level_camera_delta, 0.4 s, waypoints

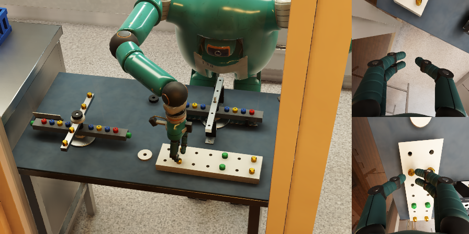R -39 1237 1226, 0 100 0, 25 0 97, 18, tips 0 -18 146, 12 17 146, -12 17 147. L 327 1152 1235, -1 100 -3, -16 3 99, 19, tips 0 19 145, 12 -17 147, -12 -17 146. Base. Camera 1303, -2 66 75, 100 4 0

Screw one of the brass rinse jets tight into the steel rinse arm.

R500506500499497500499t500499500i500500500m500500500 L500500500500500500501t500500500i500500500m500500500 B500500500
